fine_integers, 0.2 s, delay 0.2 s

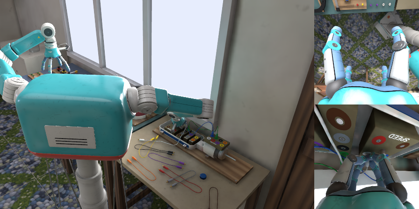R 483 -460 75, 53 -21 -82, 81 41 42, 3, tips 0 -2 119, 6 0 121, 0 14 121, -12 0 120. L 405 260 474, 1 0 -100, 0 -100 0, 126, tips 0 73 123, 73 0 123, 0 -73 123, -73 0 123. Base. Camera -930 -368 1046, 86 4 -50, 5 -100 2
48305,-45954,7542,14375,20998,1730,285,0,-201,11931,605,0,12122,0,1424,12072,-1162,0,11992,40516,25972,47431,31406,-9,100,12610,0,7273,12312,7280,0,12308,0,-7278,12309,-7280,0,12308,0,0,0

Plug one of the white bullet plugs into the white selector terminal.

48371,-45938,5988,14388,21043,1729,0,0,2268,9646,-3084,0,7934,0,-2262,8594,2326,0,8600,40601,25918,47412,31412,-8,69,12610,0,7273,12311,7280,0,12308,0,-7278,12309,-7280,0,12308,0,-1,0
